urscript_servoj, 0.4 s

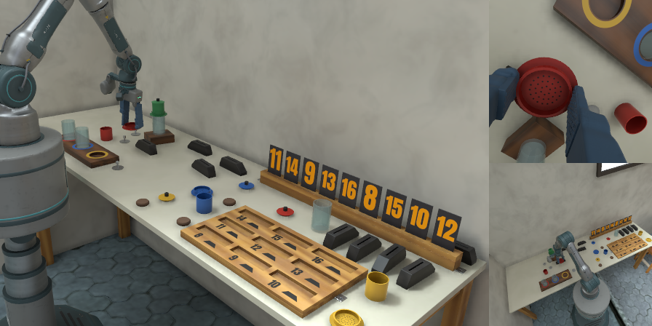R joints -20 36 112 14 32 -17, 492 203 129, -5 12 -99, -42 90 13, 58. Torso joints 246. Base. Camera -262 -1631 740, 55 75 -37, 81 -58 3
servoj([-0.3493, 0.6334, 1.9608, 0.2499, 0.5614, -0.2980])
rq_move(90)
set_torso([0.246])
set_base([0.000, 0.000, 0.0000])

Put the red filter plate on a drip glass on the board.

servoj([-0.5468, 0.5804, 2.0181, 0.2720, 0.5347, -0.1221])
rq_move(97)
set_base([0.000, 0.000, 0.0002])
